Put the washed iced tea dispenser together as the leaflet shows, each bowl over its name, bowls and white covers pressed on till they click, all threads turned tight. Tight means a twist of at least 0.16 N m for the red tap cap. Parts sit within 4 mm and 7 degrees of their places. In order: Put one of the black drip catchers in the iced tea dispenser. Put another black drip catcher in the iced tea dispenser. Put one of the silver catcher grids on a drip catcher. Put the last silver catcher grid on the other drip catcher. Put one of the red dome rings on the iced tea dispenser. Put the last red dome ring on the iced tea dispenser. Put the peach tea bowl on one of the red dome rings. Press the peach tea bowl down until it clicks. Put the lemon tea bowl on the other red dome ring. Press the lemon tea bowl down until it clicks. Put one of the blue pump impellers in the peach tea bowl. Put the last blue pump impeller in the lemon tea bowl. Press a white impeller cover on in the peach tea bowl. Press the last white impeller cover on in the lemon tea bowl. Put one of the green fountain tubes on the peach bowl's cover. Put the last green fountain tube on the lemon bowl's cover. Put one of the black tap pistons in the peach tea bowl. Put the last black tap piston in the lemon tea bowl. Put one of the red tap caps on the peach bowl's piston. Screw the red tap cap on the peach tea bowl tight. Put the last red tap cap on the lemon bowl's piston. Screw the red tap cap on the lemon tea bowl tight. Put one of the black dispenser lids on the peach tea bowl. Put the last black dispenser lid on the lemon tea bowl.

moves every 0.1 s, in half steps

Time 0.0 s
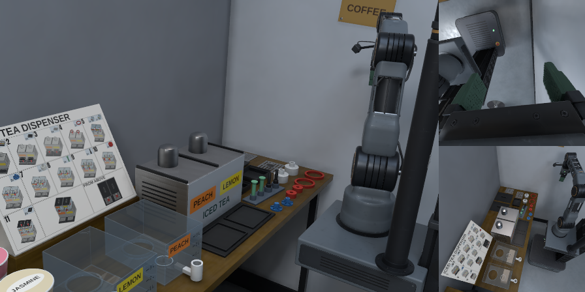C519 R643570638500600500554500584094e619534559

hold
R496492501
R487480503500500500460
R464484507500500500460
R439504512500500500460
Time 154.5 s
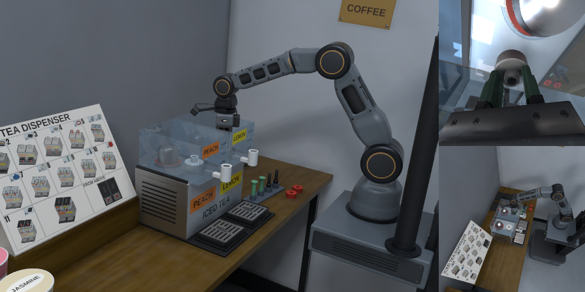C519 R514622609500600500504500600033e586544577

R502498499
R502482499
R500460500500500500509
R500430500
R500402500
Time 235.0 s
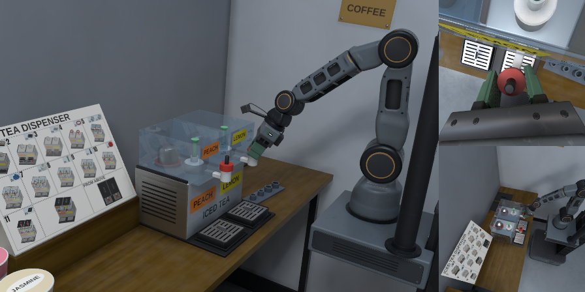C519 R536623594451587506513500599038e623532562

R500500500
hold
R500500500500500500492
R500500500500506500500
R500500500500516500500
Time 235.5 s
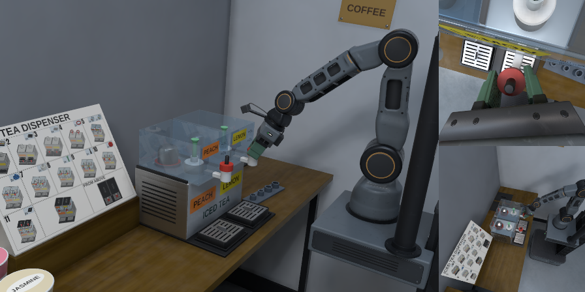C519 R536623594451587507514500599038e623532562

R500500500500530500500
R501502502500542500500
R501502502500548500500
R501502502500554500500
R503502500500556500500
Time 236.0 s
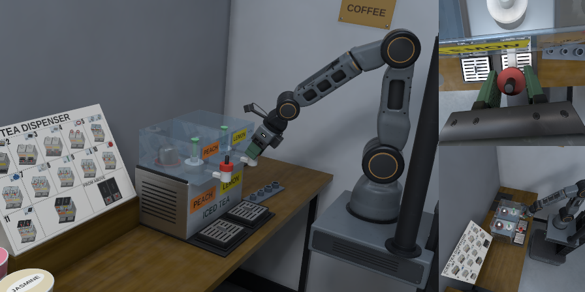C519 R537623595457587526551499586038e624532561

R501502502500558500500
R500502503498562501500
R501500502500562500500
R501500502500554500500
R501500502500540500500
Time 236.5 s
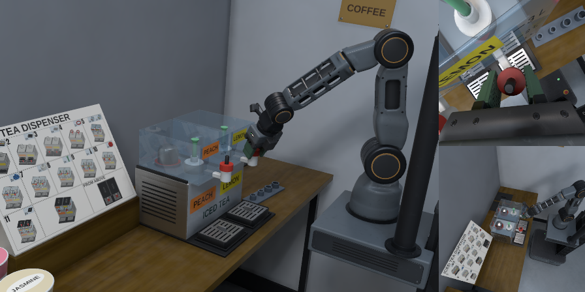C519 R537623595474586543585500553038e619532562

R501500502500526500500
hold
hold
R500500500500504500510
hold
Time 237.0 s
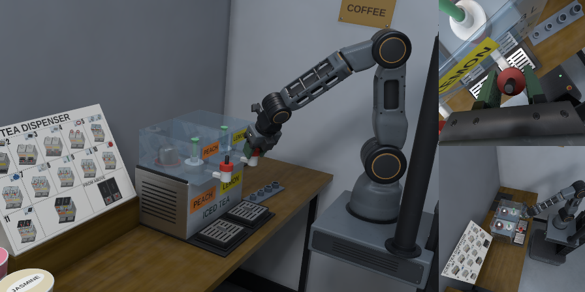C519 R537623595476586544588499548038e617532562

hold
hold
R500498500
R500482500
R501462502500500500490
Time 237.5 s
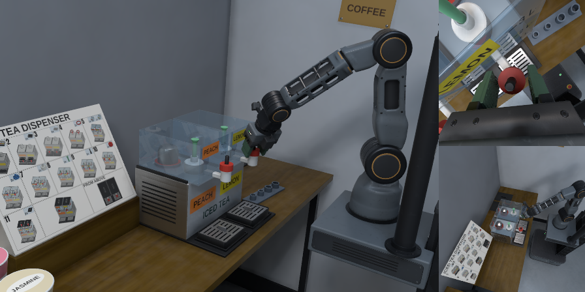C519 R537622595477586545589499546048e618532562

R507438505497498500500
R515426511496498498500
R532436523495496497500
R549462537495494497500
R568494553493492495500
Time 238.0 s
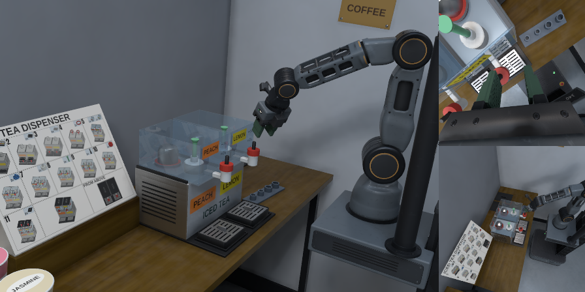C519 R545607601477589540586500550038e630532559

R578518565492490494500
R570534580491488492500
R549544592489486493500
R521550603488486492500
R499550608489486491500
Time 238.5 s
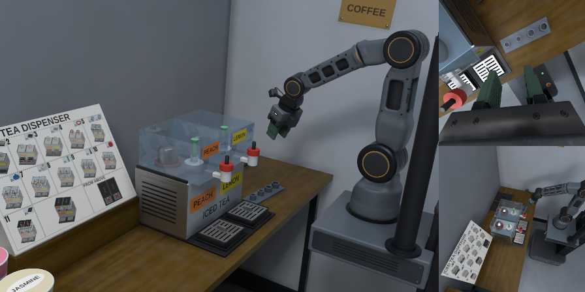C519 R557617624479594528580500560038e627532559

R481550608491486489500
R469550607491486489500
R462552605489486491500
R460556602491486492500
R460564596492488491500
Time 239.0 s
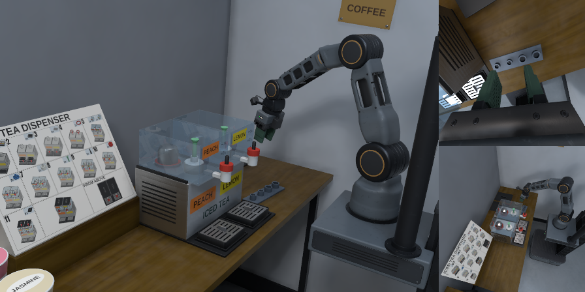C519 R550628649483597517572500569038e606538584

R464572588494488492500
R471580571495490494500
R480582551496492495500
R488570529496496495500
R495552512
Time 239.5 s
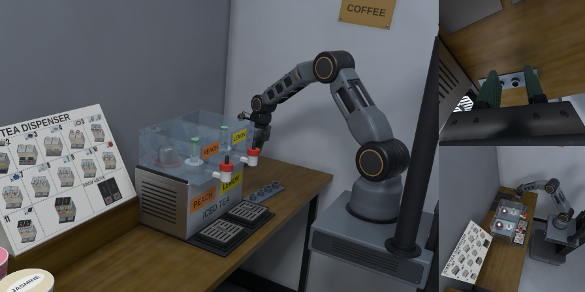C519 R544649665488599510566500575038e593553603

R498526504502498499500
R498508501
R499502498
hold
hold
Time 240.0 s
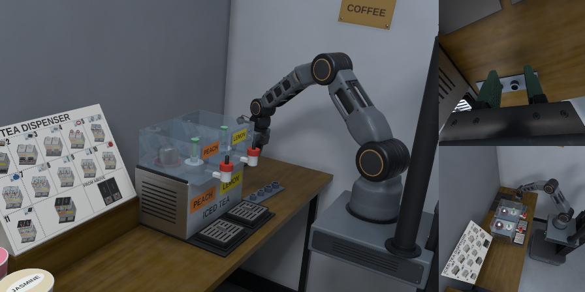C519 R543651666489599511566500575038e592555605

B508500500
B522500500
B538500500
B550500499
B556500499
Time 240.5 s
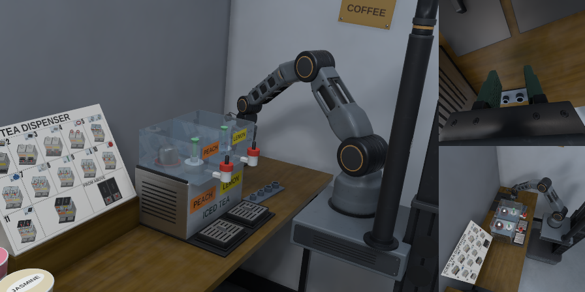C519 R529651675488599511566500575038e580555612

B556500499
B552500500
B542500500
B529500500
hold
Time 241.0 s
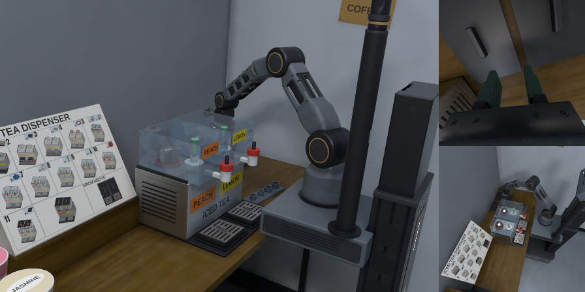C519 R511651687489599511566499575038e560555625

hold
hold
hold
hold
hold
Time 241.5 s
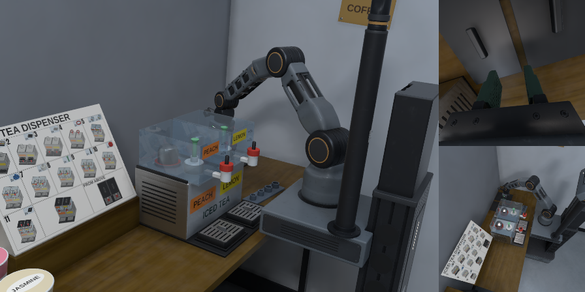C519 R511651686489599511566500575038e559555625

R501488507
R501482517499498498500
R502488537497496497500
R505504556495492494500
R508522574494490492500
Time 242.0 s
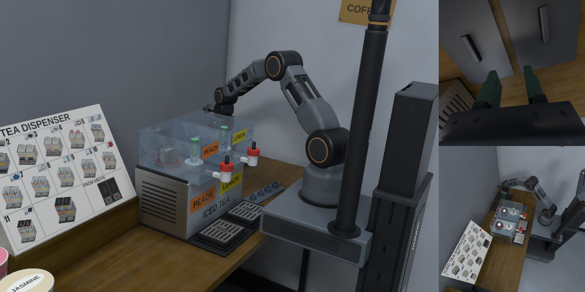C519 R512649696491599508563500578038e559559629

R508534582492488491500
R507540577492488491500
R505542569495490491500
R506542557496492493500
R504544546498492494500
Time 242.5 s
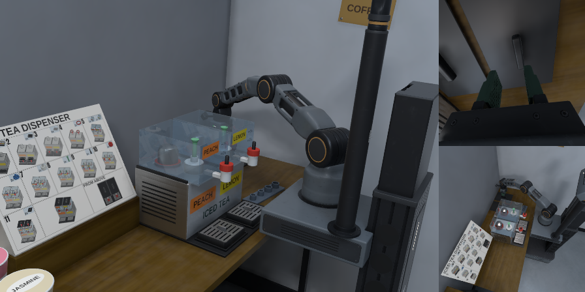C519 R513659712498600501556500583038e555581643

R502540530499494496500
R500534516
R501518507
R501506502500500500500
hold
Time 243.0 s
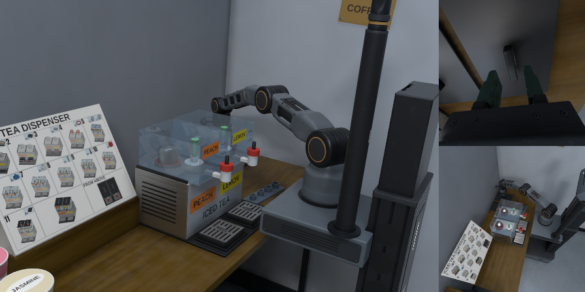C519 R514666717500600500553499585038e554591647

hold
R500514500
R502528499
R502540499498500501500
R501540502
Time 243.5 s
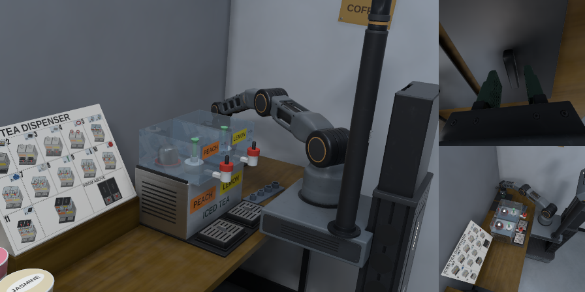C519 R514672717500600500553500585038e554594647

R501534502
R500524500
hold
hold
hold
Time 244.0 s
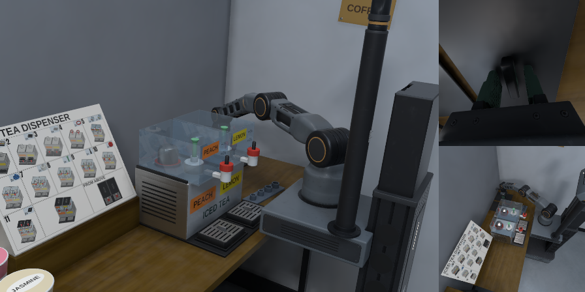C519 R514676717500600500553500585038e554598648

R500500500500500500462
hold
hold
hold
hold
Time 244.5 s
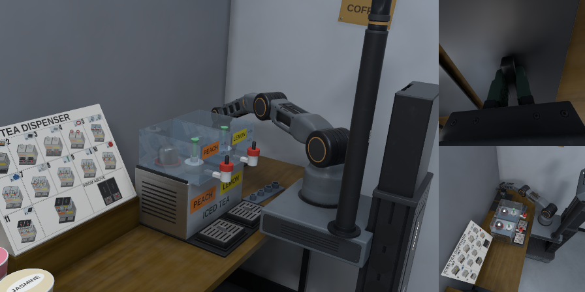C519 R514676717500600500553500585016e554598648

hold
hold
hold
hold
hold
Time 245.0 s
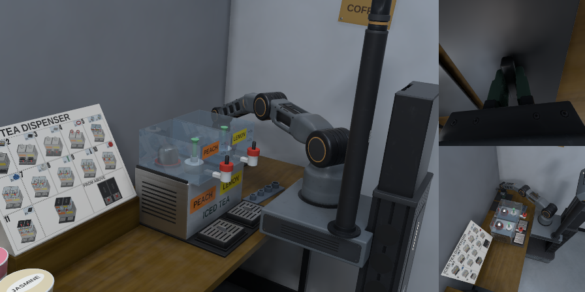C519 R514676717500600500553500585015e554598648

R500480500
R500456500
R500420500
R499396498
R500378500
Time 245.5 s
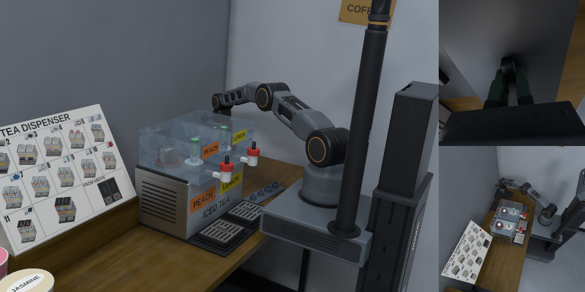C519 R514658717500600500553500585015e555589646

R499372498
R499370496
R498372488
R494376474
R491382458
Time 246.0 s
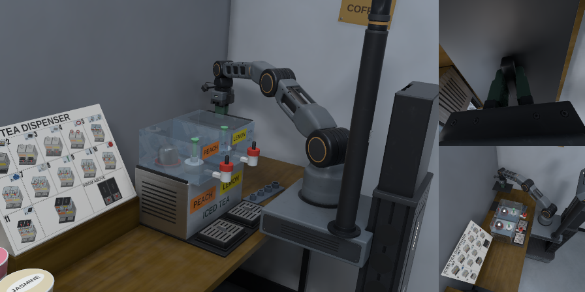C519 R513625713500600500553500585015e557575641

R487392438
R483404420
R477420404
R477432394
R474442388
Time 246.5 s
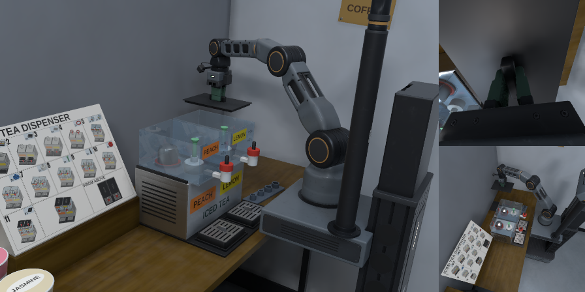C519 R508603689500600500553500585015e560554625

R475446386
R473448384
R473448384
R473448384
R475448386
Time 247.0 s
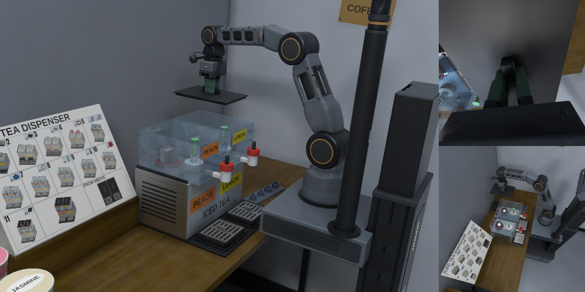C519 R502589659500600500553500585015e565541606

R475448386
R473450384
R472450385
R473448384
R472448385
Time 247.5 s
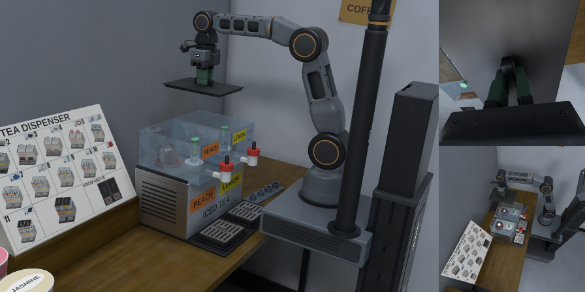C519 R495576629500600500553500585015e570536593

R472448385
R472450385
R473450384
R472456383
R470466384
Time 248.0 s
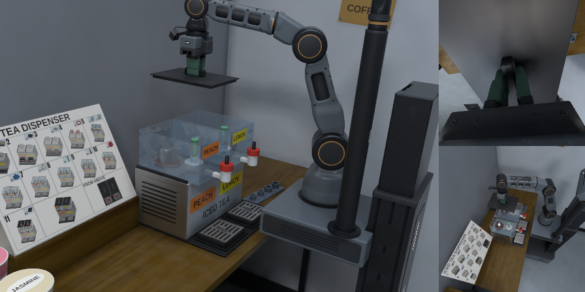C519 R488563599500600500553500585015e569536586

R474494394
R478524411
R484562435
R488592455
R492606475
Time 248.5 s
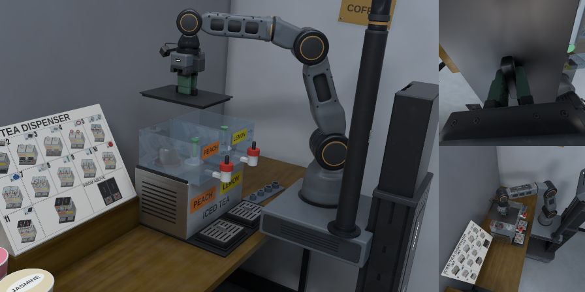C519 R484577580500600500553500585015e568536581

R497604490
R499582498
R501556502
R501526502
R500508500
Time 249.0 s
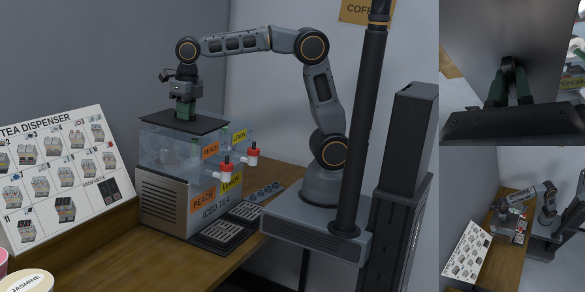C519 R484592580500600500553500585015e568536581

hold
hold
R500516500
R498532501
R498534501
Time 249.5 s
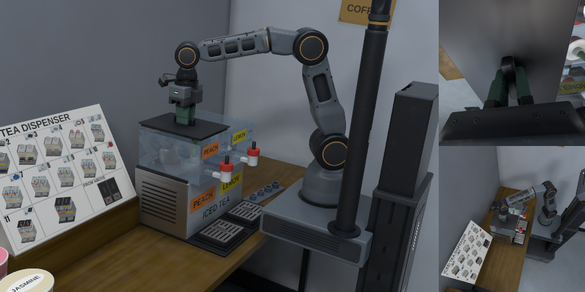C519 R483596580500600500553500585015e567536581

R501526502
R501518502
R500516500
hold
R500502500
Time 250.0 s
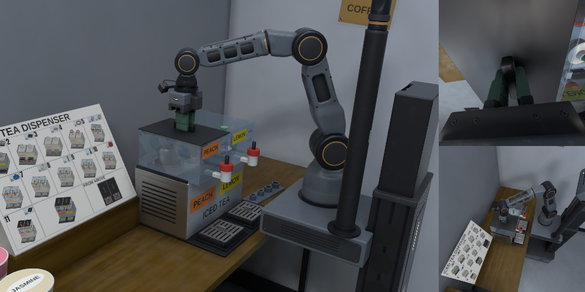C519 R483601580500600500553500585015e567536581

hold
hold
R500504500500500500511
hold
hold
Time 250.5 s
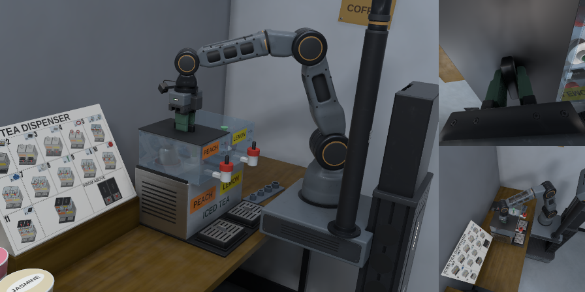C519 R483601580500600500553500585024e566536581

hold
hold
hold
R500490500
R500472500
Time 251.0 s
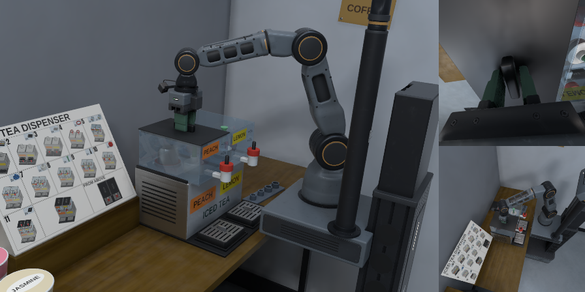C519 R483601580500600500553500585026e567536581

R498450504501500502511
R495432509
R484432524
R469450541
R453480563500500497500
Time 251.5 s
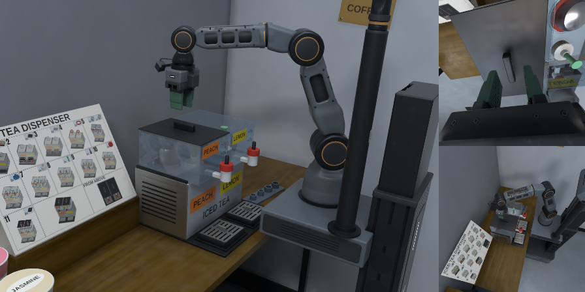C519 R479585586499600500553500585037e565537582

R440508581
R439528595
R450540602
R467546606
R483550611
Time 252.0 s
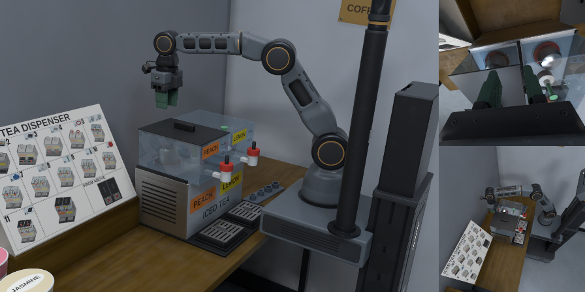C519 R467593612500600500553500585037e549546591

R502550611
R519550610
R532550606
R539550606
R543548605
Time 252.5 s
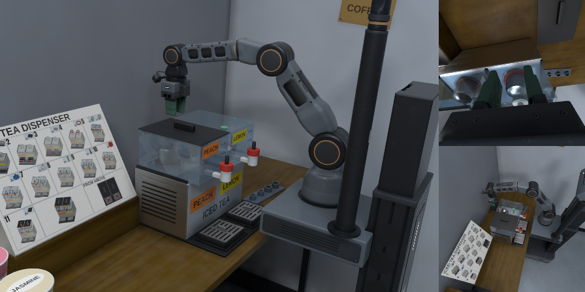C519 R473606640500600500553500585037e548549602

R545546603
R545548600
R545550600
R543558597
R539570590
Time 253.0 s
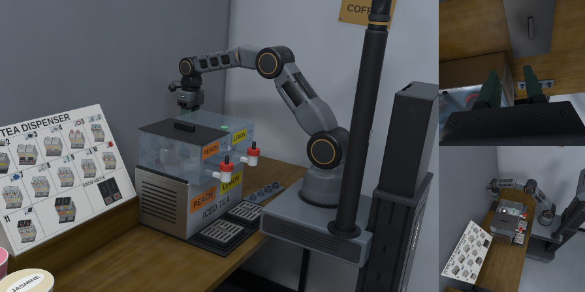C519 R485621667500600500553500585037e550554614

R533584577
R527596561
R520606546
R512614529
R506614516
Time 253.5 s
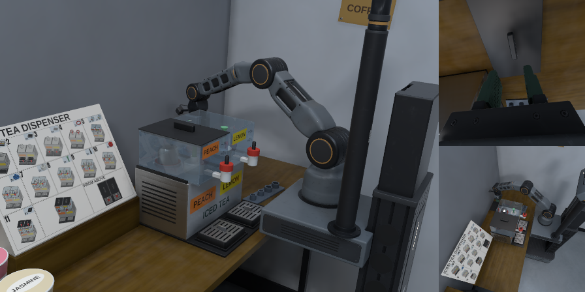C519 R490648680500600500553500585037e547565625

R504608505
R502588499
R499564498
R499536498
R500516500
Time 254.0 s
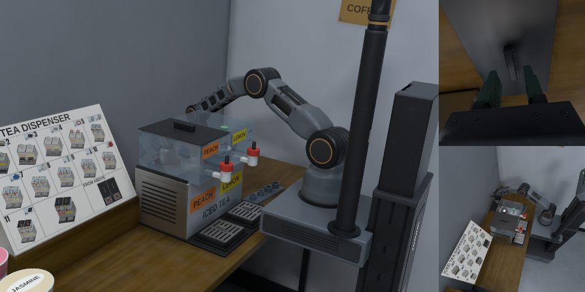C519 R490665680500600500553500585037e543574629

hold
hold
hold
hold
R499514498
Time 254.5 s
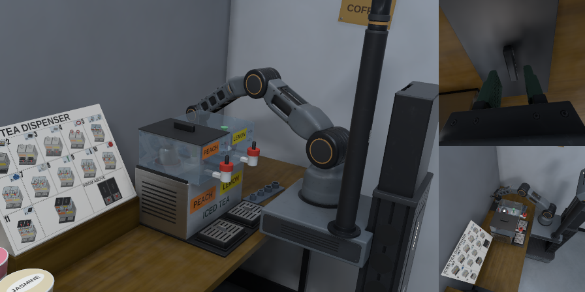C519 R490666680500600501553500585037e543574629

R499528498
R499540498
R500542500
R500536500498502501500
R500524500
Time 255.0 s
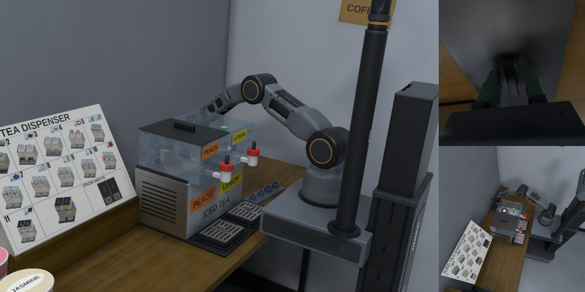C519 R490675680500600500554500584037e541579631

R500510500500500500500
hold
hold
R500500500500500500462
hold
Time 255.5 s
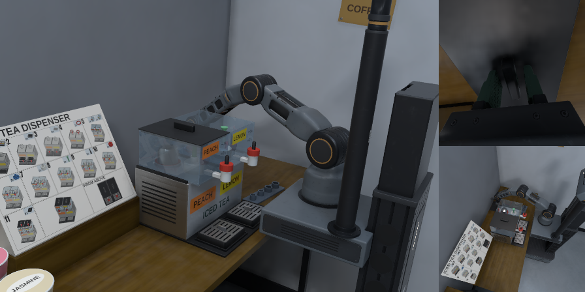C519 R490676680500600500554500584037e541580631

hold
hold
hold
hold
hold
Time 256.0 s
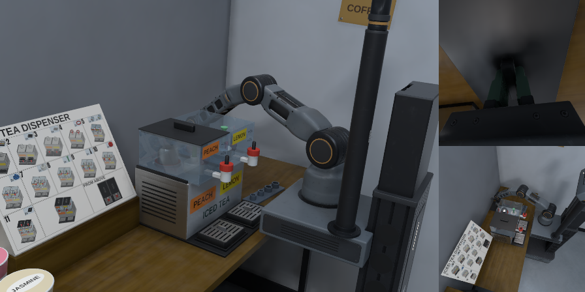C519 R490676680500600500554500584016e541580631

hold
hold
hold
R500480500
R500454500
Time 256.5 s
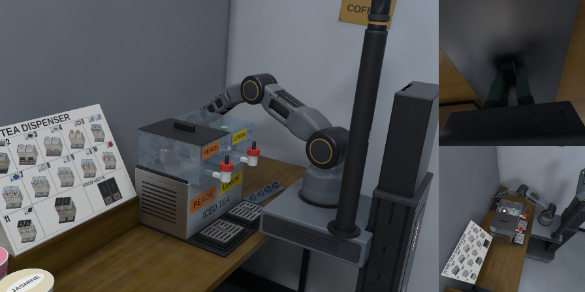C519 R490674680500600500554500584015e541579631

R500418500
R500392500
R502376499
R507372496
R517372489
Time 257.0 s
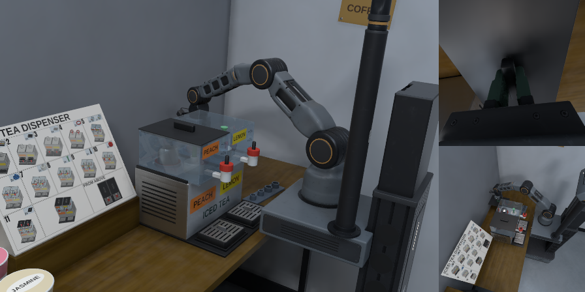C519 R491644679500600500554500584015e547565626

R527374483
R539380472
R549386465
R562396456
R571402451
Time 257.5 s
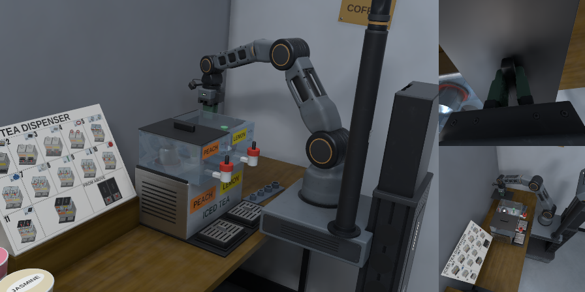C519 R504615670500600500554500584015e560547614

R576408444
R574412438
R563412432
R548408426
R526404418
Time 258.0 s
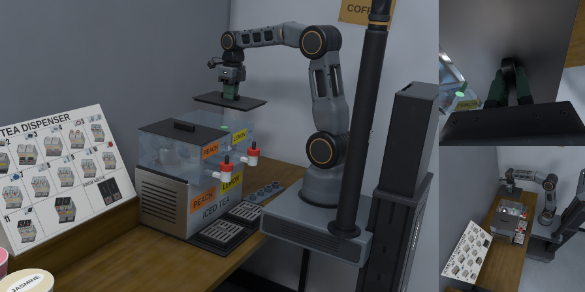C519 R520591652500600500554500584015e579534596

R508404413
R486408412
R471412412
R457420411
R451432411
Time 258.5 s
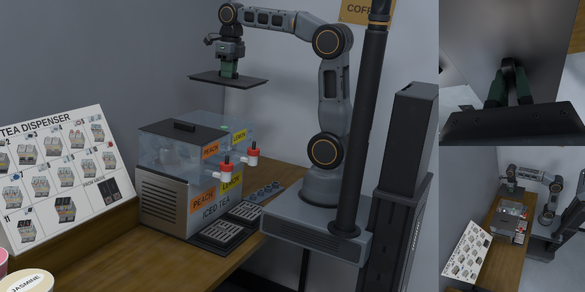C519 R514568629500600500554500584015e585532586

R455460418
R461496431
R469542448
R478578464
R489598481
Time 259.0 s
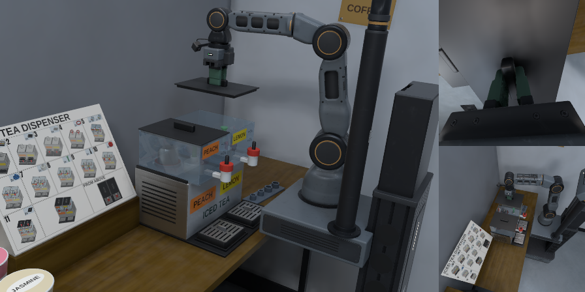C519 R506573615500600500554500584015e584532585

R496602493
R499582498
R500556500
R500526500
R500508500
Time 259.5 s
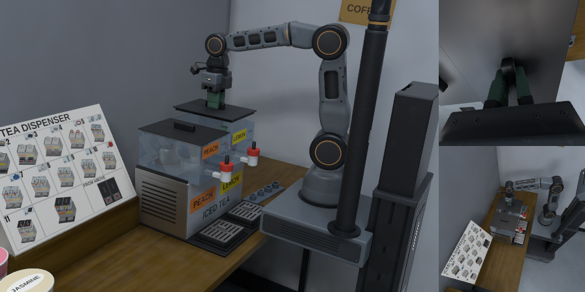C519 R506592614500600500554500584015e584532585

hold
hold
R500518500
R498536501
R498538501
